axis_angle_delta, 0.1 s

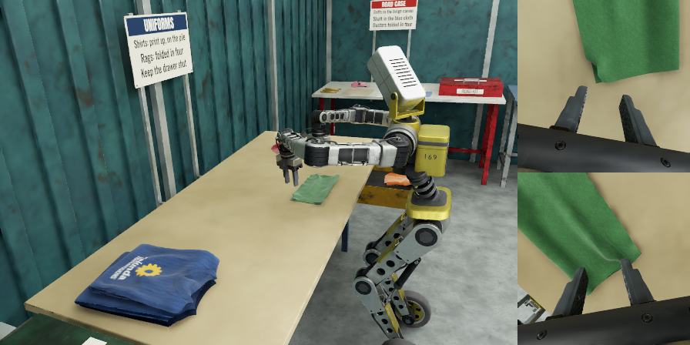R 432 -98 918, -2 12 -99, 90 -44 -7, 43. L 472 166 910, -7 -8 -99, -90 44 3, 43. Base. Camera -102 1711 1620, 40 -84 -37, -91 -41 -5

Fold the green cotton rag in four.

right position: -1.5 0.7 1.0; rotation: -0.14 -0.05 -0.99 6.6
left position: -0.5 0.2 0.9; rotation: 0.05 -0.14 -0.99 6.3
